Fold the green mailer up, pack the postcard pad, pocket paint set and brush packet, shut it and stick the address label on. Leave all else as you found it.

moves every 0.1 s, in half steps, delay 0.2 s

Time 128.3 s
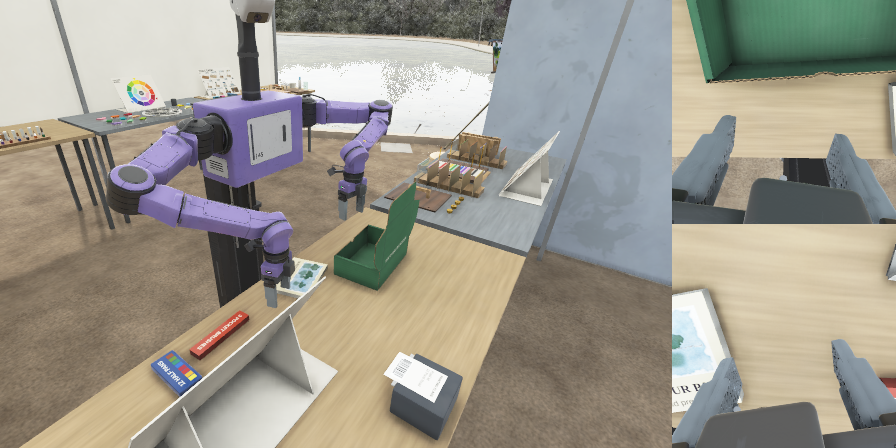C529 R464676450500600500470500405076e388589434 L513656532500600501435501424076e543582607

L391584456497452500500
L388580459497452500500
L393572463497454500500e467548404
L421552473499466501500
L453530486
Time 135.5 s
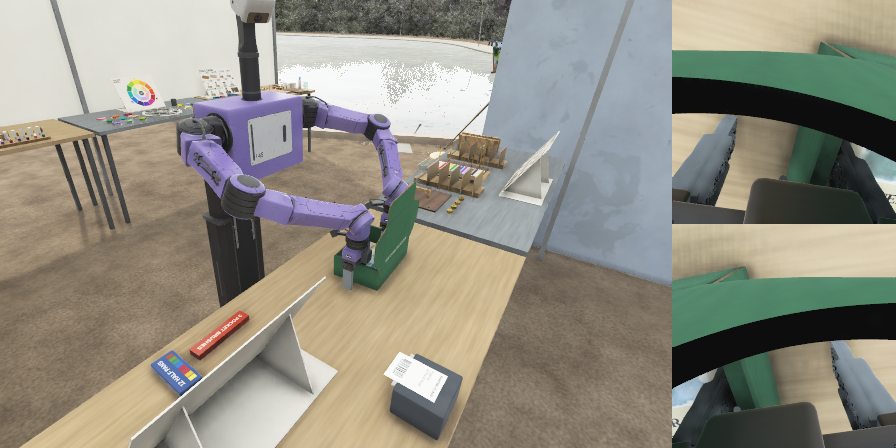C529 R519685480499600499450499414074e446600452 L553685539500600501450501413074e541596615

R503506508 L494506495
R503502508
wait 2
R499498501 L499500501
R496490496 L502492507
R496452496e487478482 L502456507e499486521
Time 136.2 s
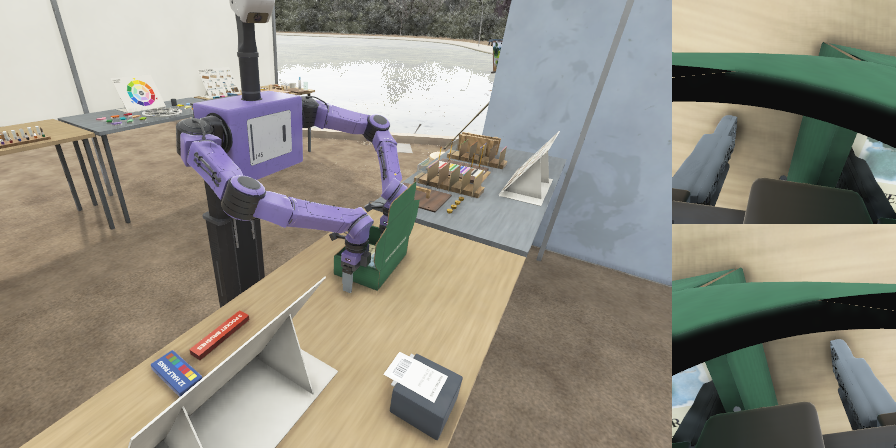C529 R518686480500600499450499414074e445601452 L553686539501600501450501413075e541596614

R497406494e485456475 L503414506e502468527
R497372494e483438471 L502382504e504454531
R490364493e481432471 L499368504e505446527
R462392476e458442460 L496366513500504500500e501444534
R430432454501502501500e427460449 L492366523501510501500e496444543
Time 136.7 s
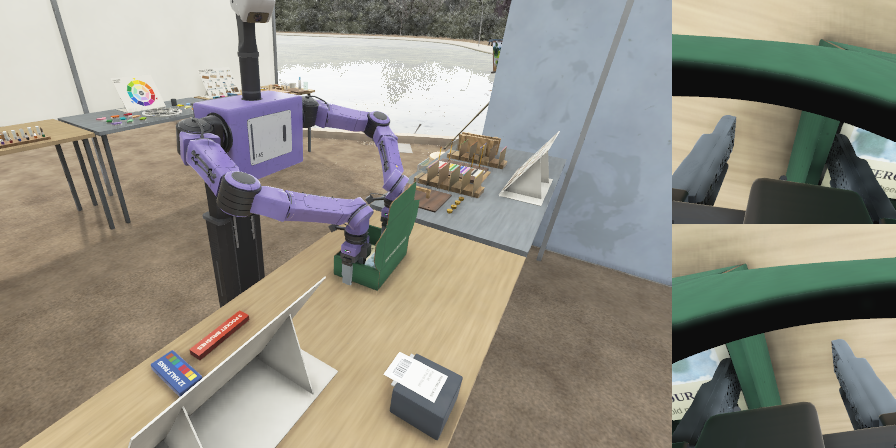C529 R518673479501600500450500413076e443593448 L553674540500600500450500413076e541590619

R404472433e400478443 L490370540501516501500e489448553
R388496418501504501500e385490445 L489374553503522500500e487454564
R385508409e379498453 L494376562503524500500
R386512402499504501500e373496461 L498380569501526501500
R390514398499504501500e379498472 L505382571501526501500
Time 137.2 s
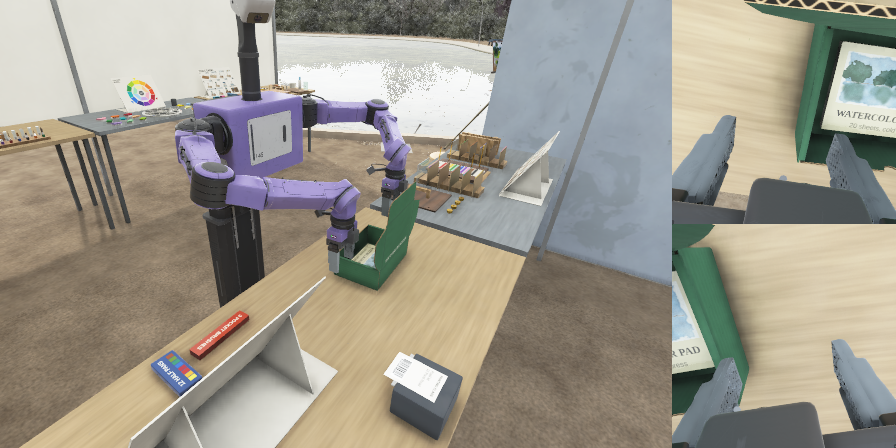C529 R503662468501600500449501414076e424587437 L552648546500600499443500418076e539580630

R393514392500504503500e379498480 L510382572501526501500
R397514388500504503500e382498489 L511382573501528501500
R400512385500504503500e391498497 L514382573501528501500
R404510383499506501500e400496502 L514384576501528501500
R407510383 L515386577501528501500
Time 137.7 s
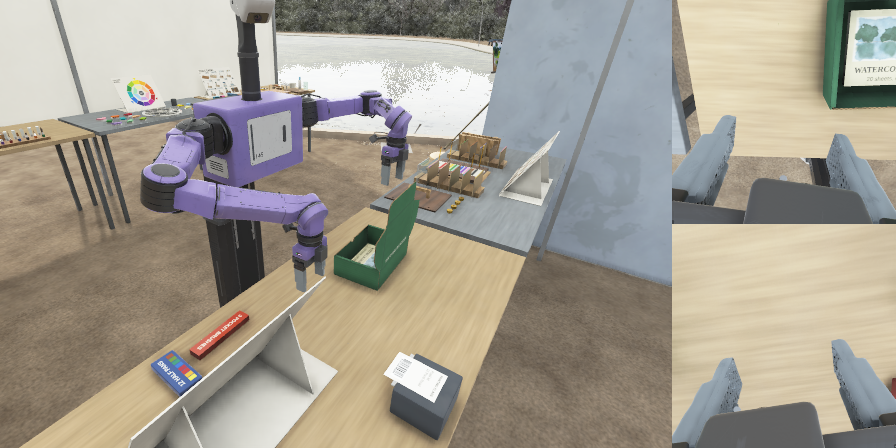C529 R482664447500600500447501415076e400587433 L553625560500600499429500429076e533575643

R408510382500506500500 L515386577503528500500
R408508382 L513392575501526499500
R405510385500504500500 L509420555500520500500
R404512386499504501500
R398514389499506501500
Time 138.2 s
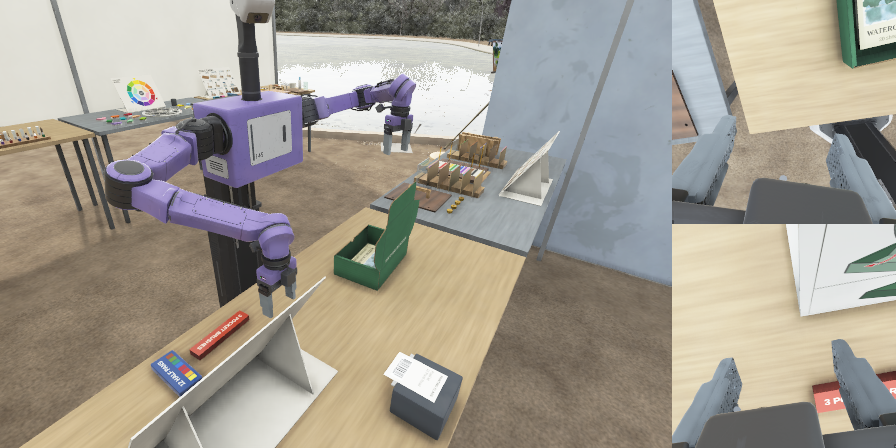C529 R464666424500600501444501417076e384586435 L556603575501600499418500443076e527571651

R394516396 L502494504
R386518405500506500500
R381520414
R373522425497504500500
R368526437499504501500
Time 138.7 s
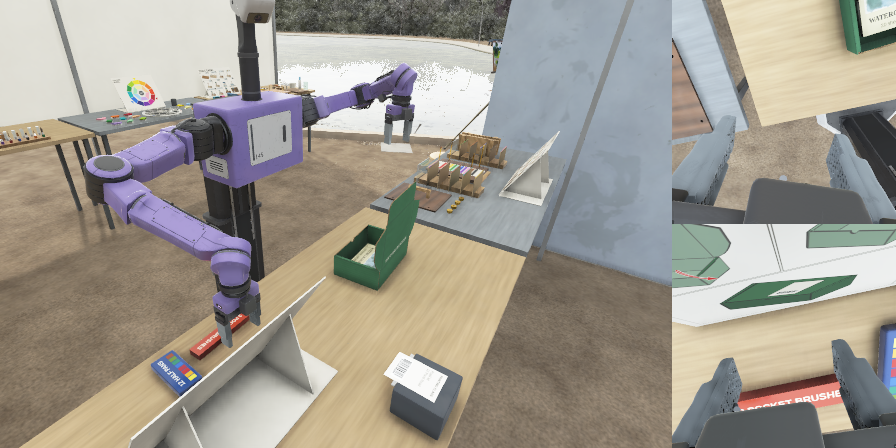C529 R444669403500600501441501419076e372585438 L556599577500600499416500446076e527571651

R362528448499504501500
R367530461500504500500
R400522475
R443512488
hold
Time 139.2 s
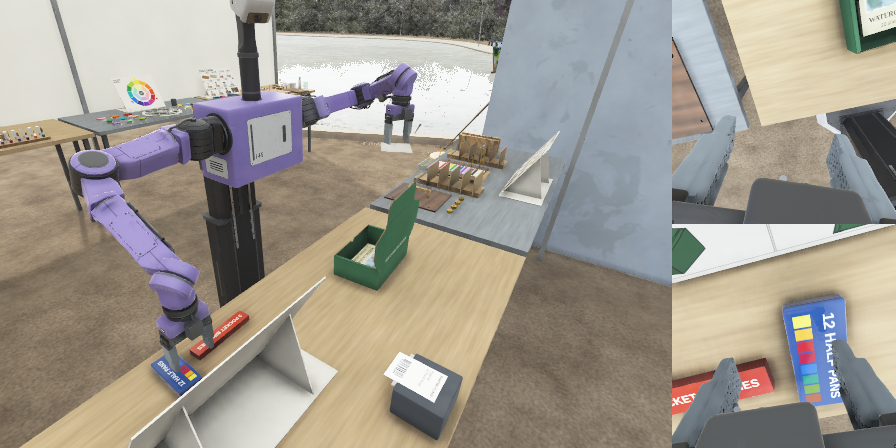C529 R418675392500600500439501420076e362584444 L556599577500600499416500446076e527571651

hold
hold
hold
R497516500
R496532502
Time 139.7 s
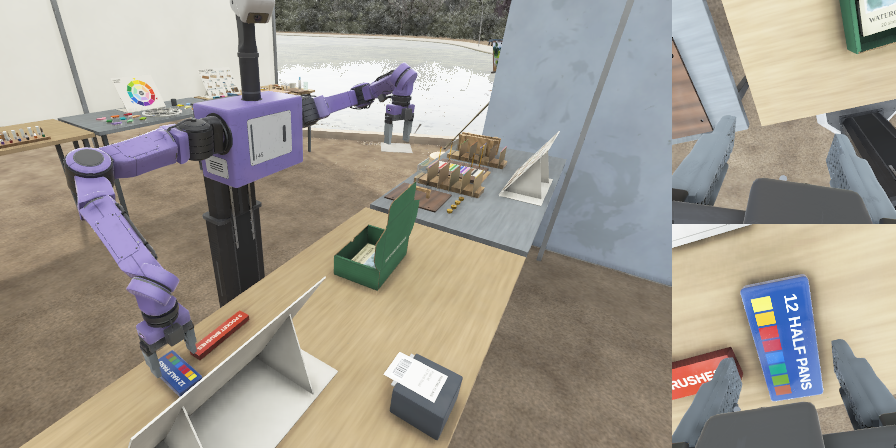C529 R413676391500600500439500421076e361584445 L556599577500600499416500446076e527571651

R493546502
R493550502
R494548503
R497540503
R499526501
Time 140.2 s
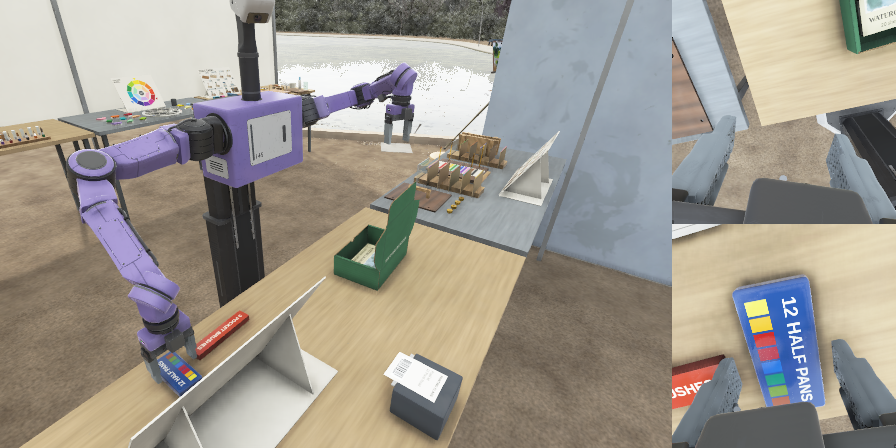C529 R412683391500600500439500421076e363585443 L556599577500600499416500446076e527571651

R500514500
hold
hold
hold
hold
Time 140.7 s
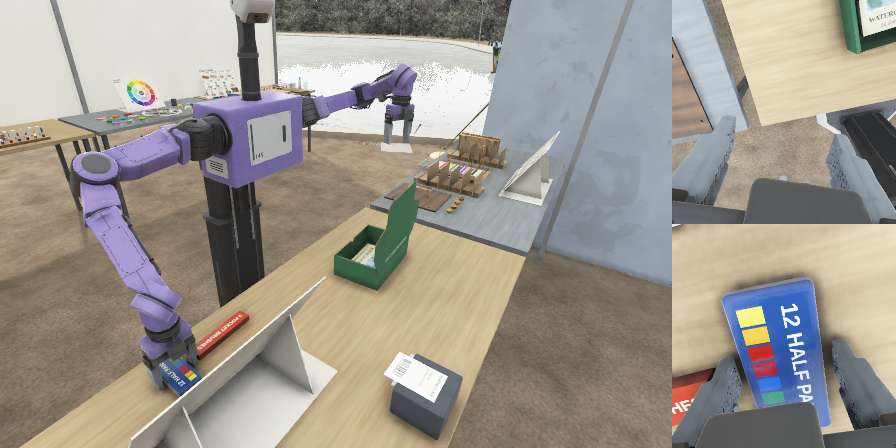C529 R412687391500600500439500421076e365585442 L556599577500600499416500446076e527571651

R500500500500502500475
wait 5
R500500500500500500490
hold
R500480500
R500448500
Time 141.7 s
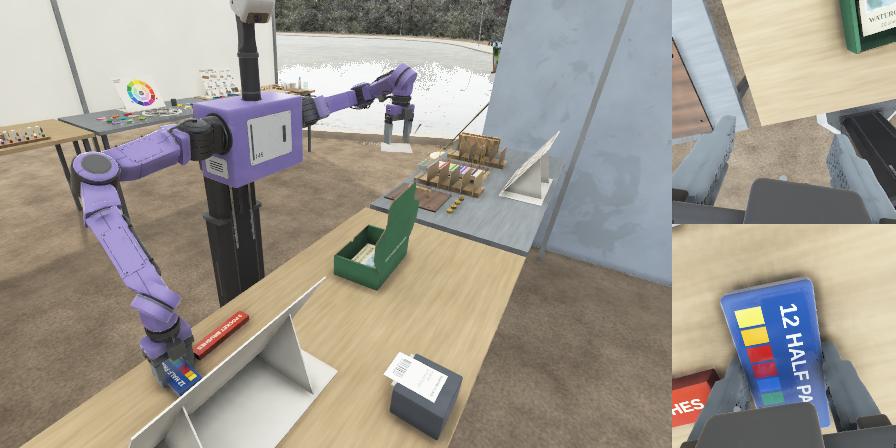C529 R412687391500600500439500421057e365585442 L556599577500600499416500446076e527571651

R515420511500498500500
R536408528500494500500
R565418550500490500500
R589436566500488500500
R606452577500486500500
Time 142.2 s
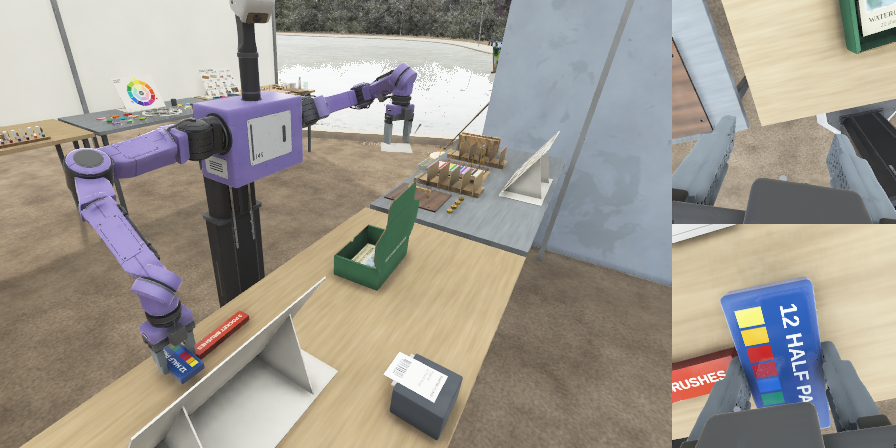C529 R416674395501600500440500420057e360584445 L556599577500600500416500446076e527571651

R613460584500484500500
R618464588501482501500
R616466589500482500500
R618466591500482500500
R615468591500482500500e564508469 Le501500501
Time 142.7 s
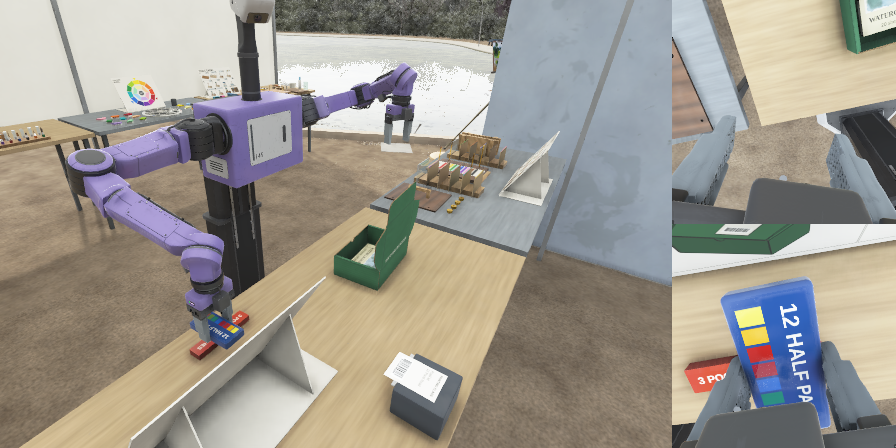C529 R438666411500600500449500414057e365583442 L556599577500600500416500446076e527571651

R614468592500480500500
R614470595501480499500
R614470595501480499500
R614468595501478499500
R612470596500476500500
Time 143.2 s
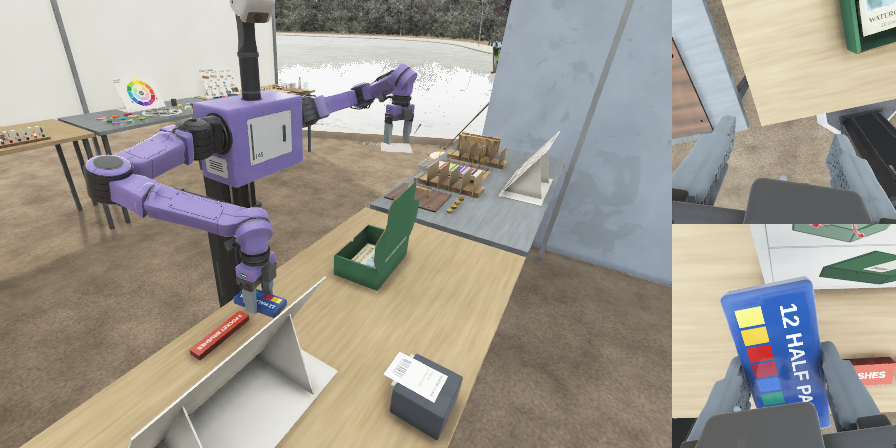C529 R461660429500600500461500408057e380585436 L556599577500600500416500446076e527571651

R611470598500476500500e610500485
R610472599500474500500e614502492
R608474601501472499500e616500499
R606476604501470499500e619502507
R603478607501466499500e618498514
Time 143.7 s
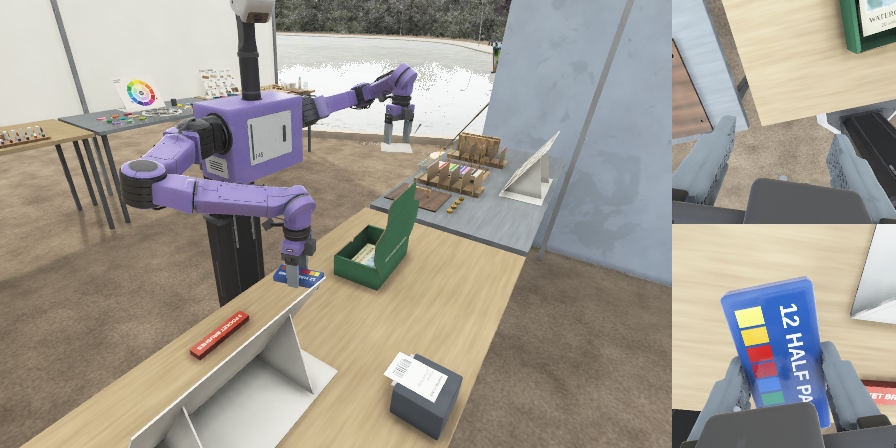C529 R483654448499600500477500403057e402585433 L556599577500600500416500446076e527571651

R597480610500462500500e618502523
R592484613500458500500e614504530
R580490610499454499500
R565498604500450497500
R546506595501450499500
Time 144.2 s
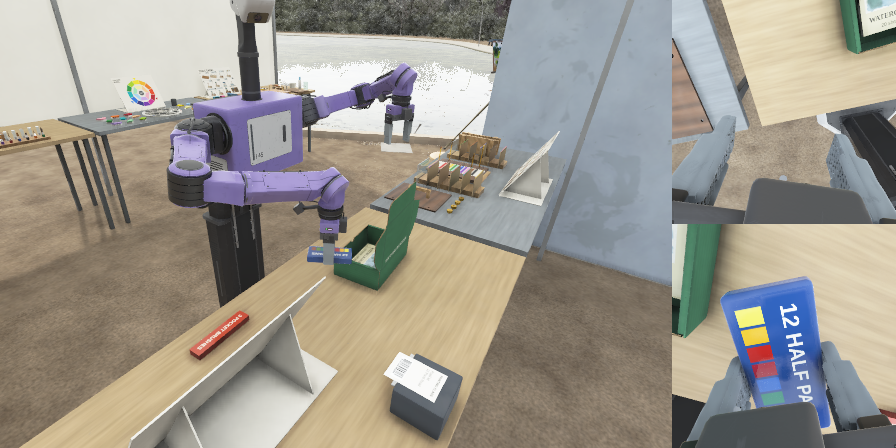C529 R502651469499600500503500400057e425585438 L556599577500600500416500446076e527571651

R531514584501448499500e553518528
R518520574501448499500e542526525
R511522565500448500500e532530522
R508524559500450500500e528528520
R509526555500450500500
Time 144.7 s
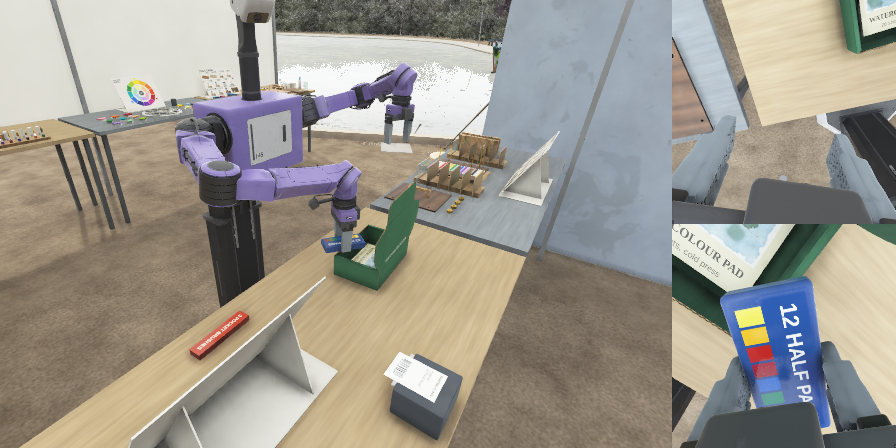C529 R509654486500600500537500407057e437589443 L556599577500600500416500446076e527571651

R516526556500450500500
R529524557501448499500
R546520562501448499500
R568516568501448499500e567522563
R589508575499450499500e579520582
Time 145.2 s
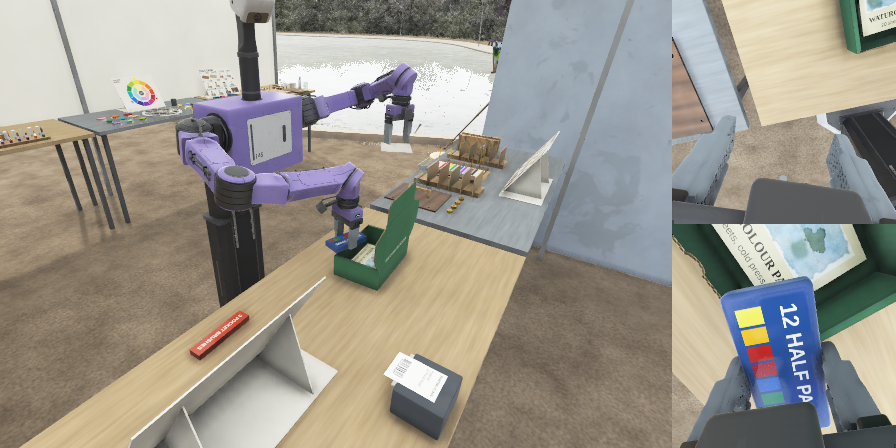C529 R513659497500600500567501426057e445593450 L556599577500600500416500446076e527571651

R605502578499454499500e584522600
R596498567500464497500
R564496546500476497500
hold
R510498507
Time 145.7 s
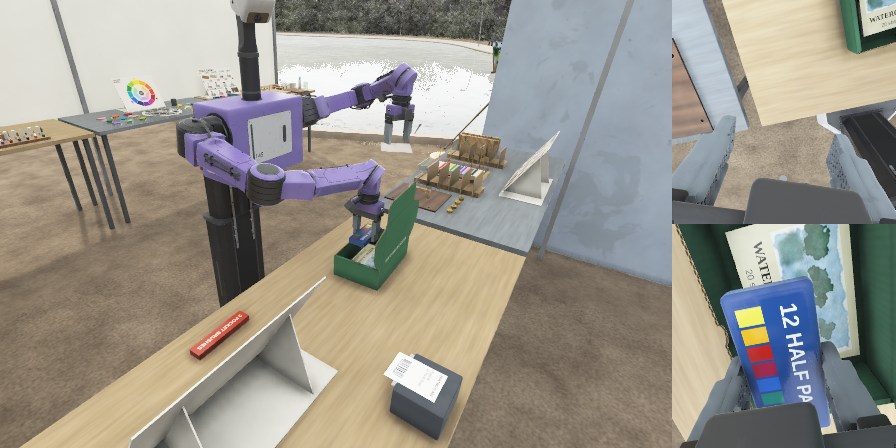C529 R530660510499600500586501448057e459596466 L557599578500600499416500446076e527571651

hold
hold
hold
R513522495
R521546489
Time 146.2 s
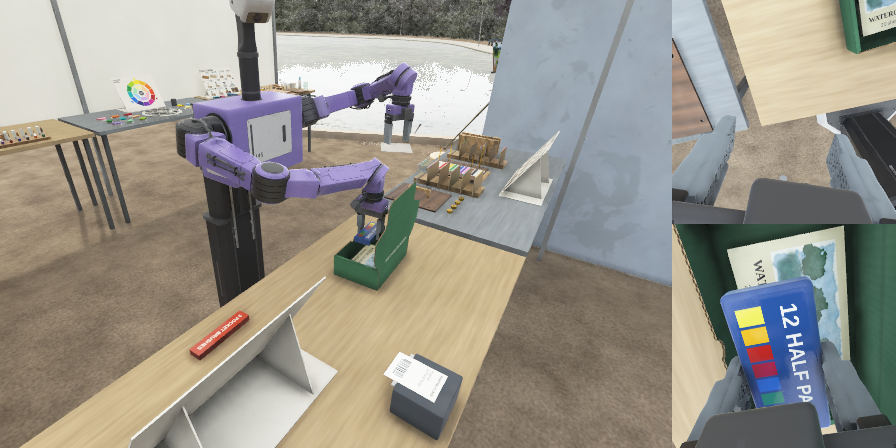C529 R531660511500600500587500450057e460596468 L556599577500600499416500446076e527571651

R522568488
R517578491e504540528
R508584497e498546526
R503584497
R500572500
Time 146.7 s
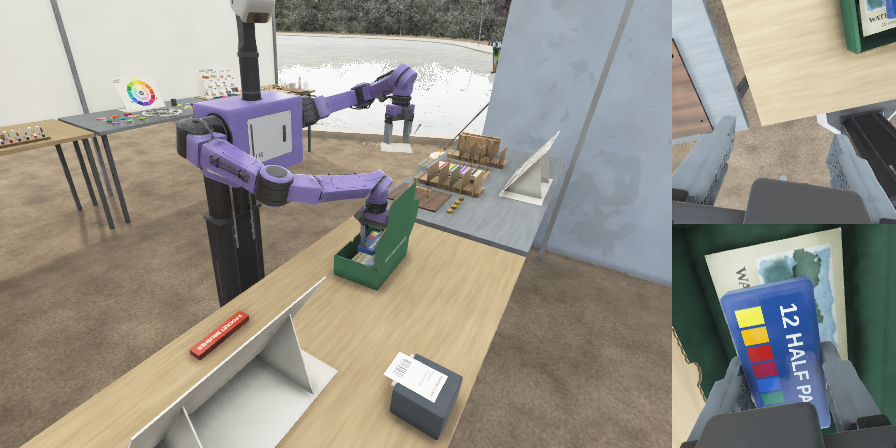C529 R535672510500600500587500450057e461602473 L556599577500600500416500446076e527571651

R499554499
R499534499
hold
hold
hold
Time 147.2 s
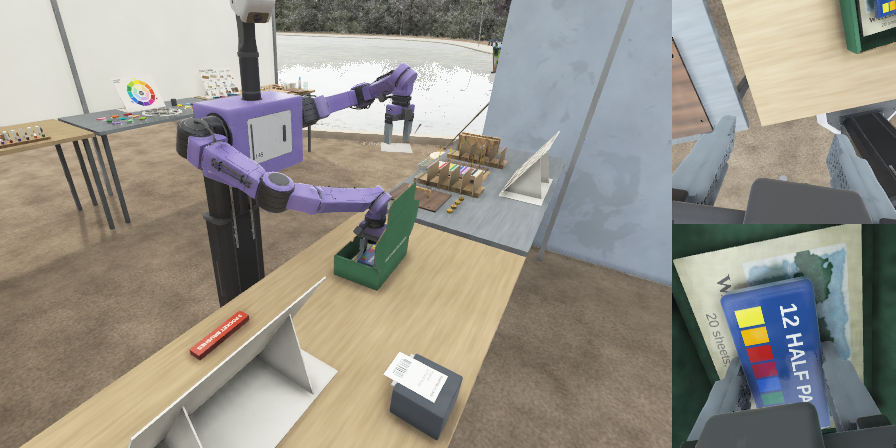C529 R535682510500600500587500450057e461607475 L556599577500600499416500446076e527571651

hold
R500500500500500500514
hold
hold
hold
hold
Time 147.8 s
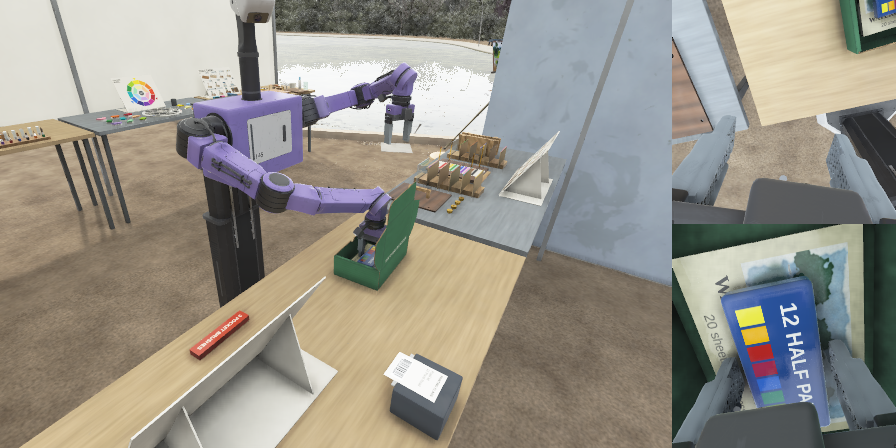C529 R535683510500600500587500450071e461607476 L556599577500600499416500446076e527571651

hold
R500492500
R499454501
R496412502e498464470
R490378499e497448459
R478372491e490442449
R448404471e468456429
R416446446e440474409
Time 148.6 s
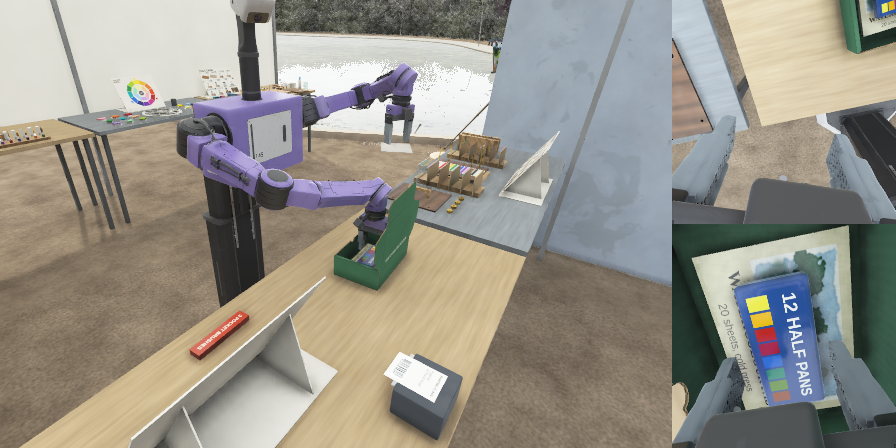C529 R534670510501600500587499450071e460600470 L556599577500600499416500446076e527571651

R390482430500502503500e416488397
R378496422e402494397
R373500425e390496403
R371500427e387494413
R370500428e378492422
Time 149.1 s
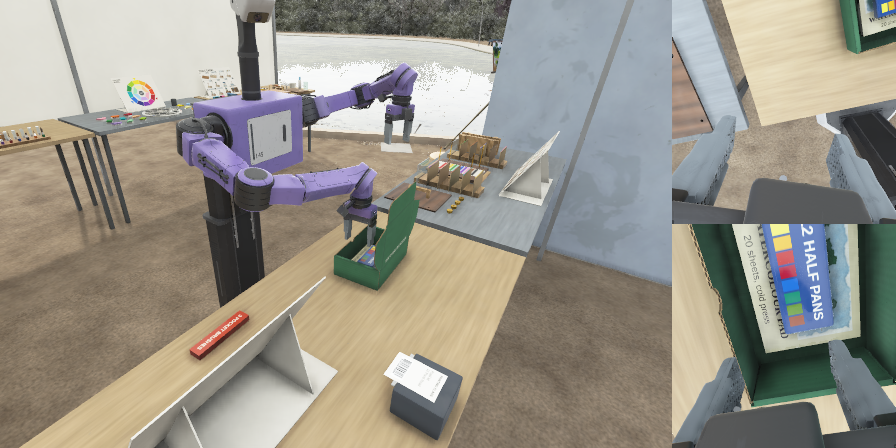C529 R517660499501600500586499449071e445597451 L556599577500600499416500446076e527571651

R370500428500502503500e374488432
R370500425e368488442
R371502424e361488453
R374506418e356488464
R377510415e351486476
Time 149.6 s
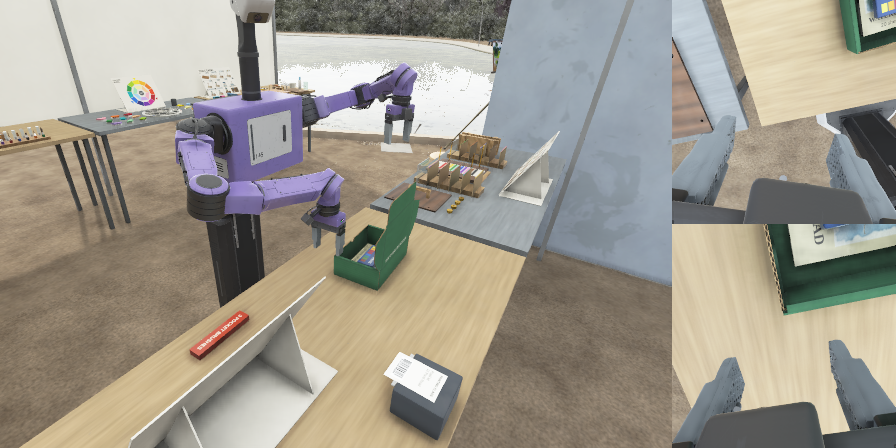C529 R492660485501600500586499449071e420595437 L556599577500600499416500446076e527571651

R381514411e350486488
R385516409
R388520404499502501500
R392522402
R395526399
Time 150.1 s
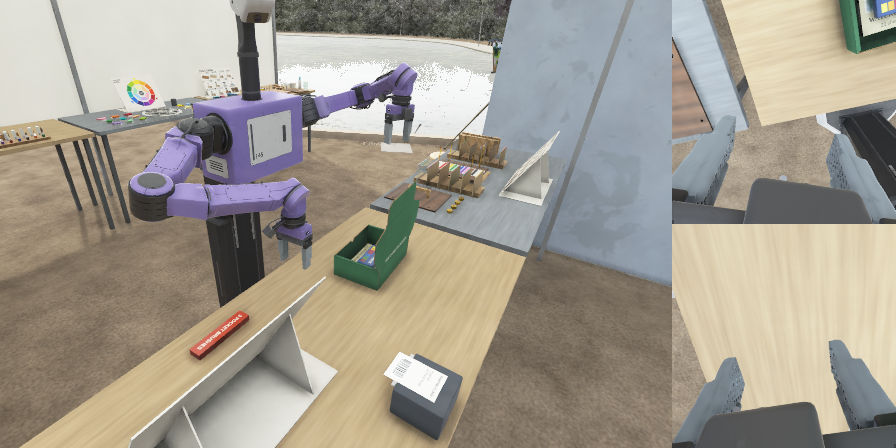C529 R469662468501600500586500449071e391591434 L556599577500600499416500446076e527571651

R399528397
R401530395
R406532393
R407534392
R408534390500502500500
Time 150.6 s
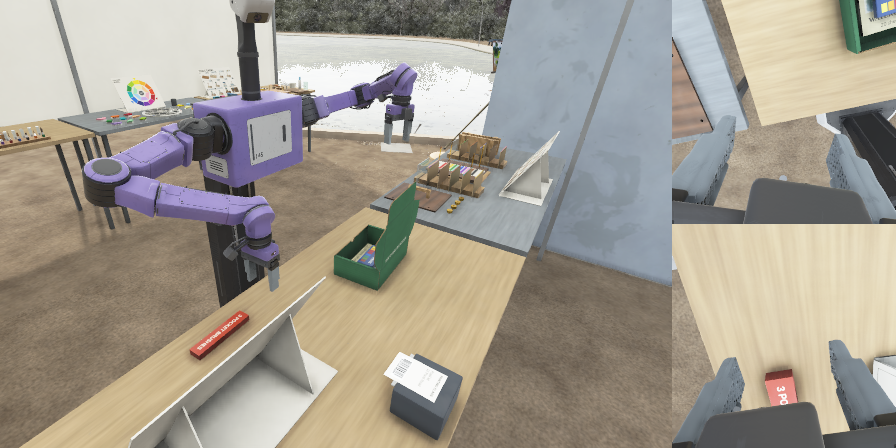C529 R449668447501600500585500448071e368585440 L556599577500600499416500446076e527571651

R410534389
R416534394
R438524423
R464514456
R487506482499500501500
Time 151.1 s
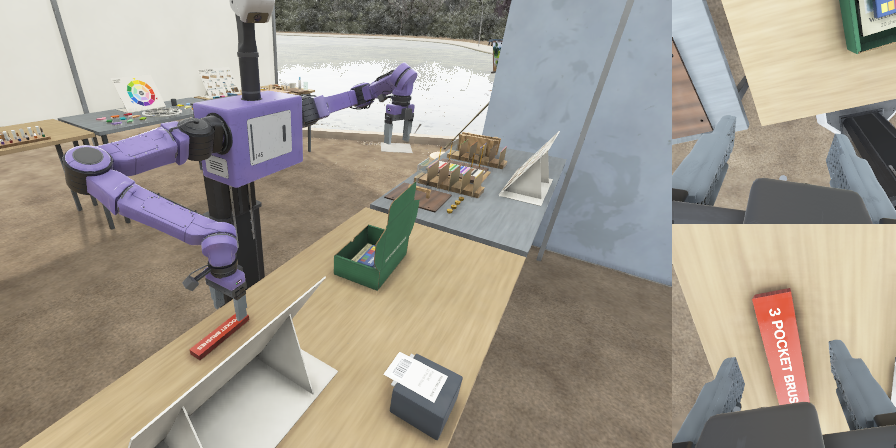C529 R432675426500600501585500447071e359582446 L556599577500600499416500446076e527571651

hold
R499500499
hold
R500502500
R500516500
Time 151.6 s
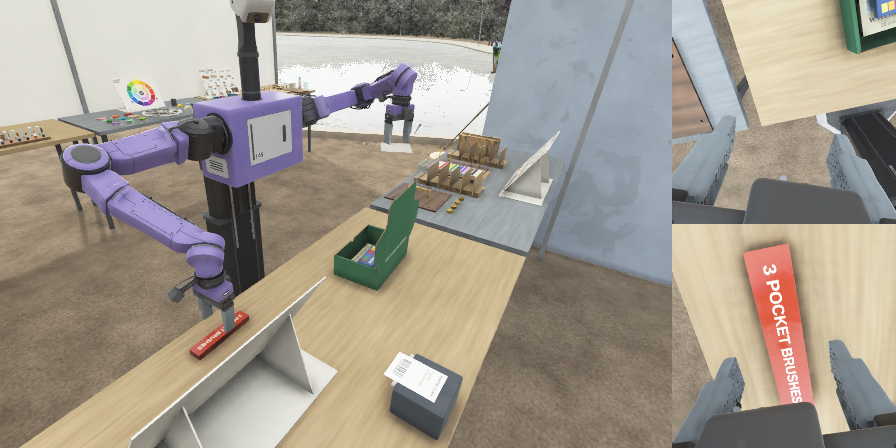C529 R429676422500600500585500447071e358582446 L556599577500600499416500446076e527571651

R503532500
R503546500
R504550498
R501546499
R501540499
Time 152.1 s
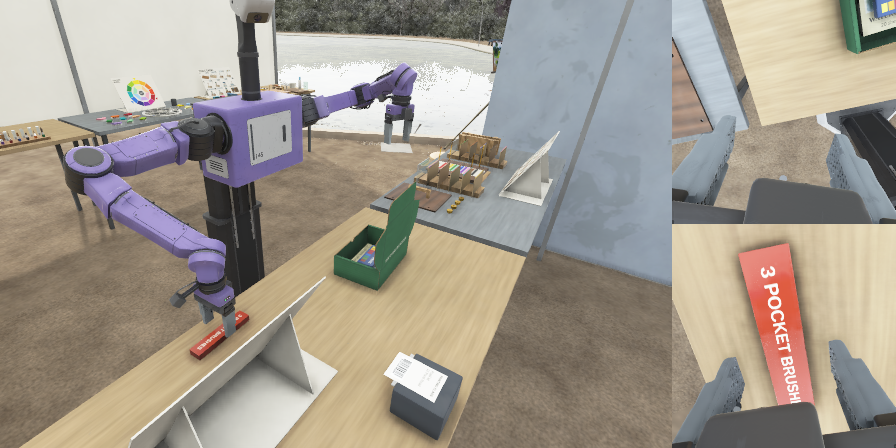C529 R429682422500600500585500447071e361583444 L556599577500600499416500446076e527571651

R500526500
hold
hold
hold
hold
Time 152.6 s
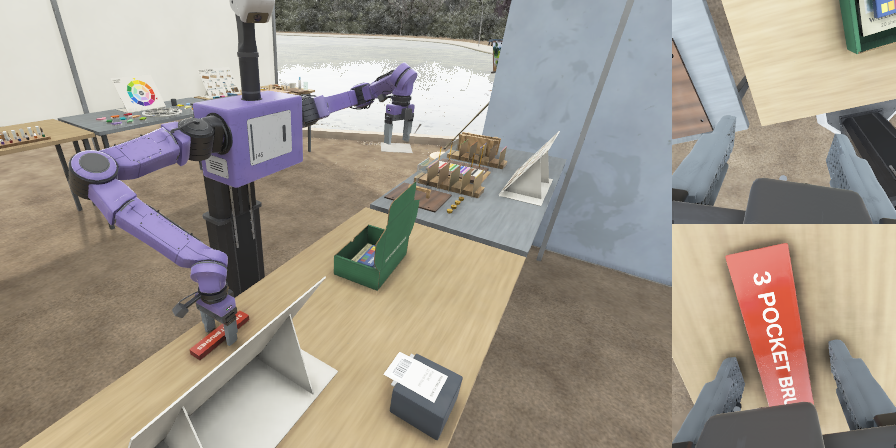C529 R429687422500600500585500447071e363585443 L556599577500600499416500446076e527571651

R500500500500500500460
R500500500500500500460
R500500500500500500466
hold
hold
R500500500500500500491
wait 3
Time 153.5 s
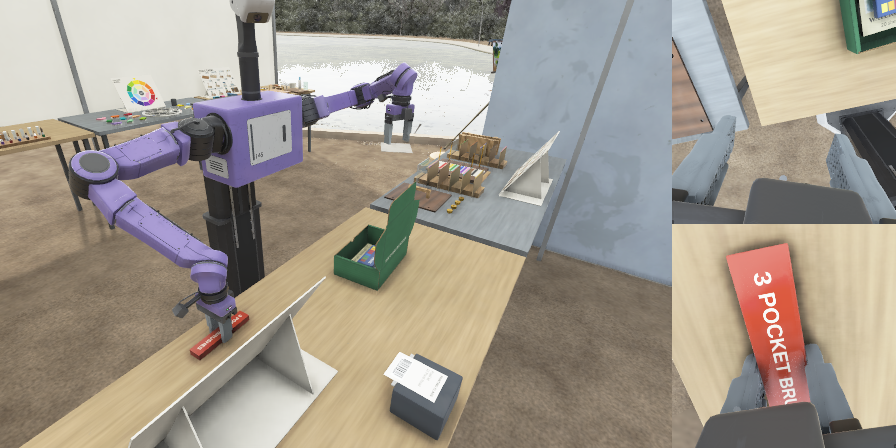C529 R429687422500600500585500447034e363585443 L556599577500600499416500446076e527571651

hold
R500482500
R500450500
R516424507
R540416521
R572430537
R601454550
R618474558
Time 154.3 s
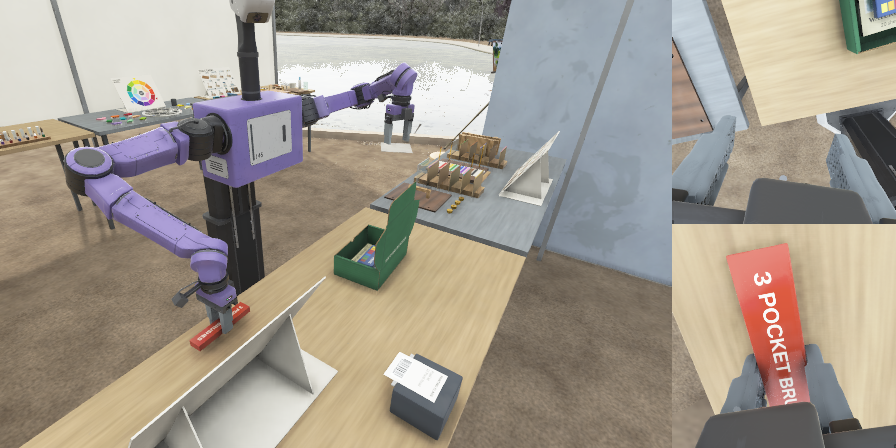C529 R433676424500600500585500447034e362583444 L556599577500600499416500446076e527571651

R625484565e591536461
R627488569e601534462
R627488572e606534468
R627486572e614534475
R627484572
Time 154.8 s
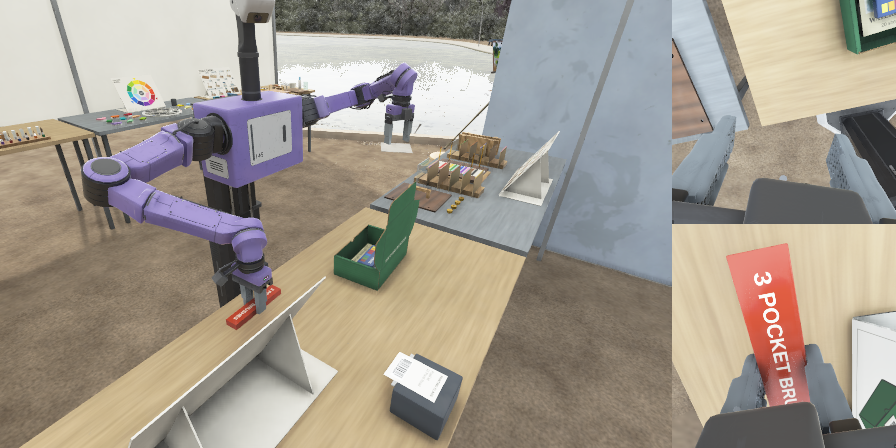C529 R456671436499600500585501447034e379589436 L556599577500600500416500446076e527571651

R624482575
R623480579500498497500
R620476582
R616474586e624510511
R611470589e620506518
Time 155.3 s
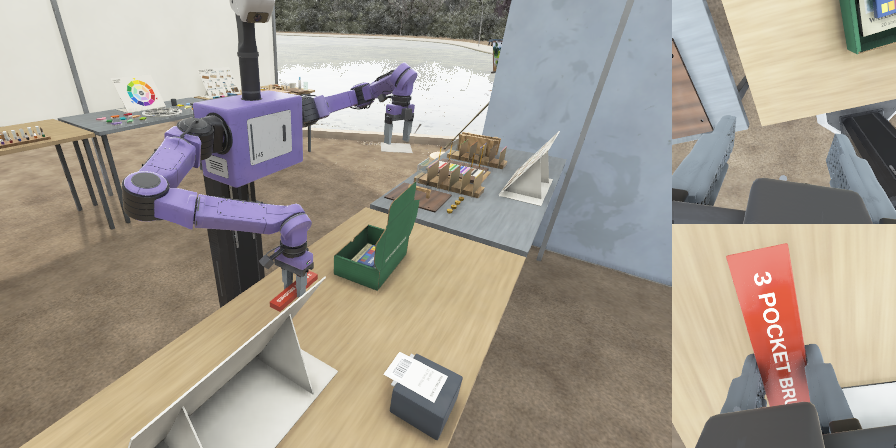C529 R480668450500600500585500447034e403593434 L556599577500600500416500446076e527571651

R605466595e620504527
R590460603500498500500e609496530
R572452613e599486532
R550450623e587478532
R529452631500498500500e575478531
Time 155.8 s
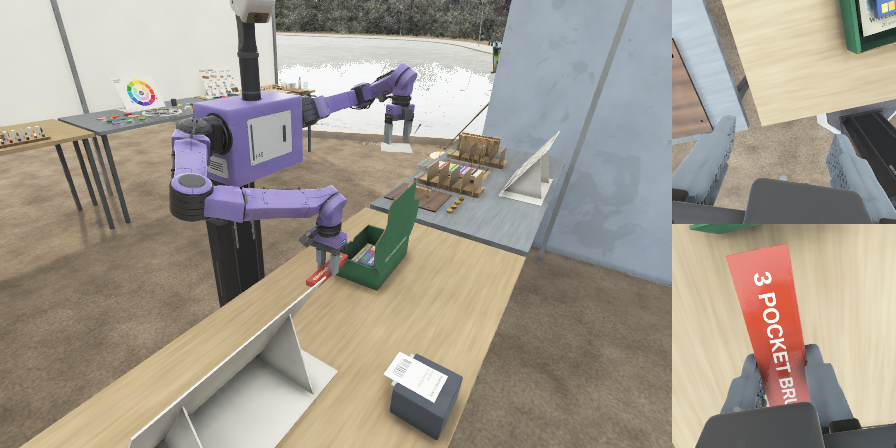C529 R501662469500600500585500448034e426593439 L556599577500600500416500446076e527571651

R529466631e578484540
R547482626501496499500e587496554
R572502613e600504571
R594514601e604512585
R609522591e600520598
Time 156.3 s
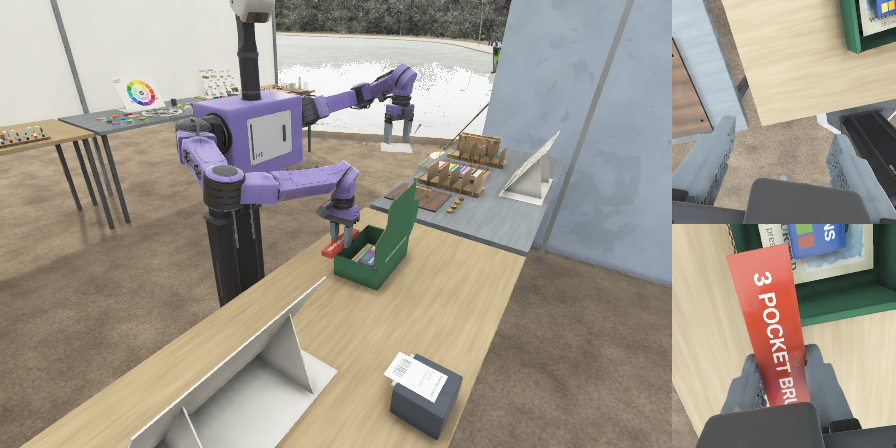C529 R510655493500600500586500449034e443591448 L556599577500600500416500446076e527571651

R619526581e596522611
R600522563e574522599
R565516539e545516566
R532508519500500497500e521506533
hold
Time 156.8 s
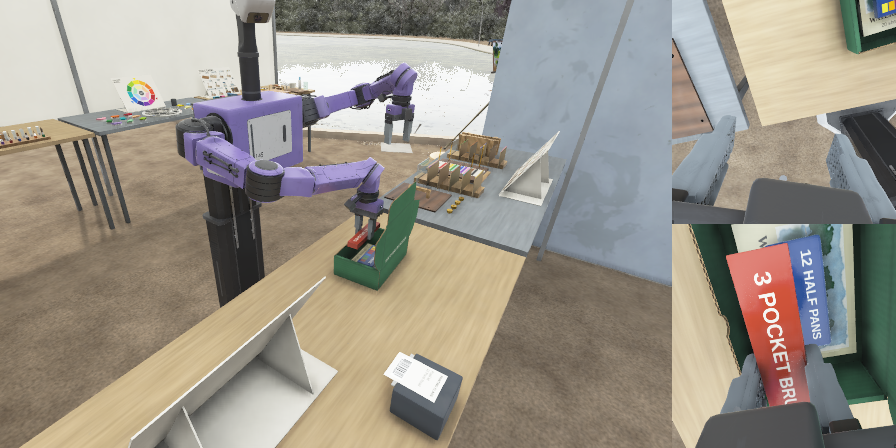C529 R530659510499600500587501450034e460594467 L557599577500600499416500446076e527571651

hold
R500500497
hold
hold
R508526494
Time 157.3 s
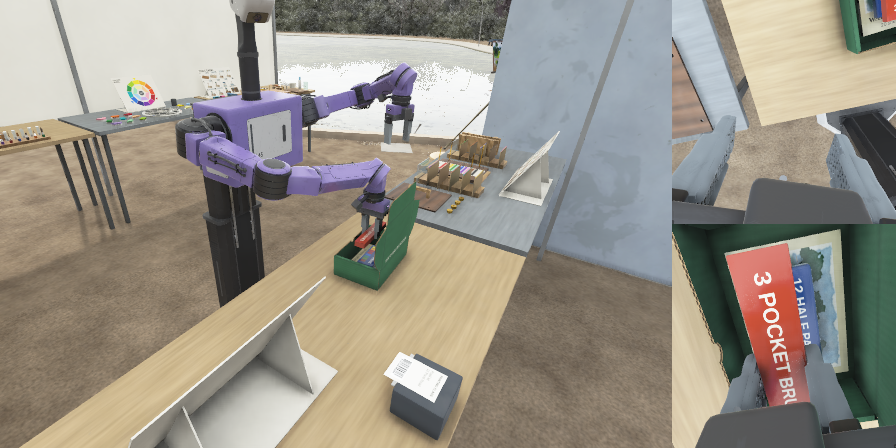C529 R533660511500600500587500450034e461594468 L556599577500600499416500446076e527571651

R517554491
R517580491e507542528
R513588495e502548527
R506578497
R501560499
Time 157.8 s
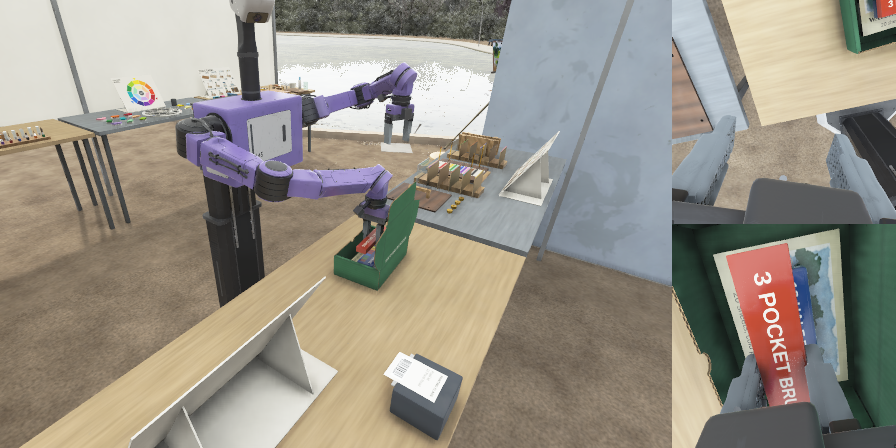C529 R535668510500600500587500450034e462599472 L556599577500600499416500446076e527571651

R500534500
hold
R500506500
hold
hold
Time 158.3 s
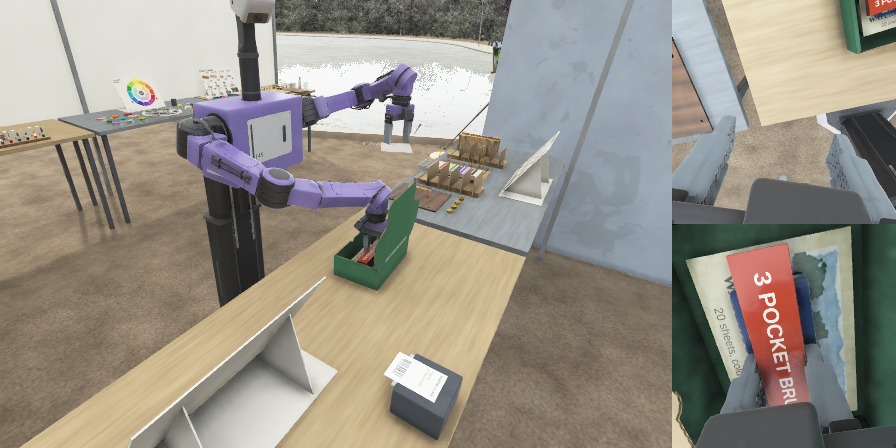C529 R535677510500600500587500450034e462603474 L556599577500600499416500446076e527571651

hold
R499500499500500500516 L487538485501512499460
L473576467501524499460
L463608455500534500460
R500492500 L460618449500538500460
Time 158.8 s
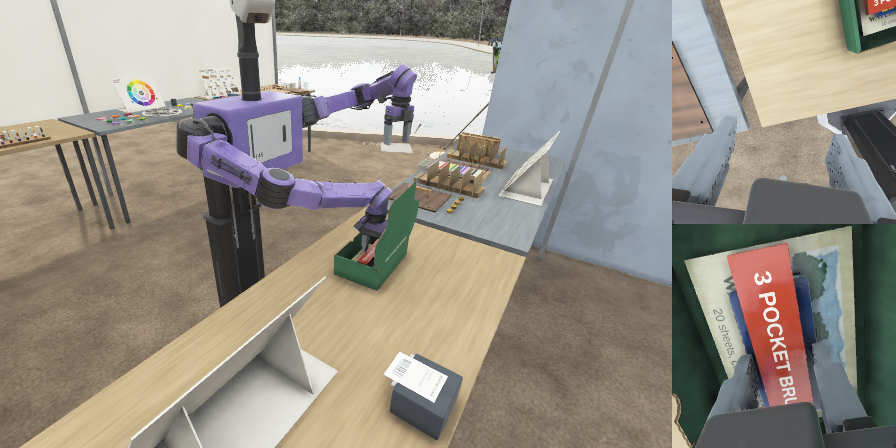C529 R535677510500600500587500450050e462603474 L555603576500600500413500450043e527572651

R499456501 L459622448500540500465
R493416502e495464473 L457622446500540500500
R476396494504504496500 L457624446499540501500e524534468
R454402482512508490500 L456622445497540500500e524536465
R431432460521514484500 L456624445497540500500
